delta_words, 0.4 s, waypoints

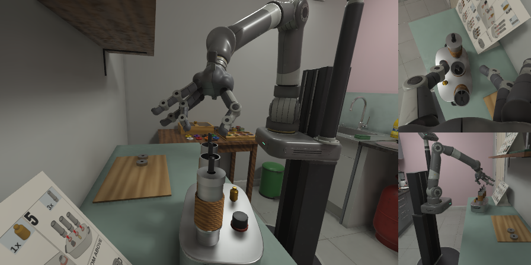R 19 93 457, -16 80 -58, -97 -2 23, 69, tips 0 -47 176, 30 125 157, 0 45 178, -30 123 159. Base. Camera 419, 1 24 97, 100 -4 0

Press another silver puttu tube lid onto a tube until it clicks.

R left 80 down 14 away 123 tipaway 0 open 1t500500500i500500500m500500500r500503497
